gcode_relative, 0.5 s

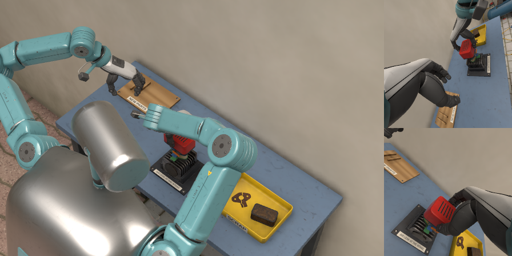R 457 53 170, 0 0 -100, 100 0 0, 50, tips 14 14 124, 20 78 125, 4 79 125. L 437 253 242, 0 0 -100, -71 71 0, 50, tips 15 -14 124, 21 -79 126, 4 -79 126. Base. Camera -411 -739 1680, 48 41 -78, 66 -75 1

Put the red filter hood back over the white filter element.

T1 G91 G1 X-0.1 Y-0.3 Z1.2 A0.0 B0.0 C0.0 S51.5
T1 M100 (thumb) -4.4 -41.0 11.2
T1 M100 (index) 0.7 27.5 6.0
T1 M100 (middle) -0.6 16.7 4.2
T2 G91 G1 X0.0 Y0.0 Z0.0 A0.0 B0.0 C0.0 S50.3
